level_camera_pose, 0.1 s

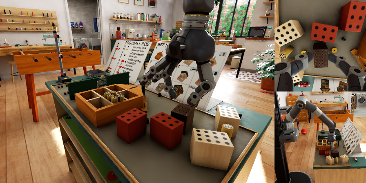R 130 162 390, -4 100 4, -73 -5 68, 35, tips 0 -30 176, 30 124 157, 0 28 178, -30 122 160. Camera 309, 0 36 93, 100 0 0
R532541347496600504427495568035t500500500i500500500m500500500r500500500

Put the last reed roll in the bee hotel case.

R538541344497600504438495578035i500499501m500499500r500504496
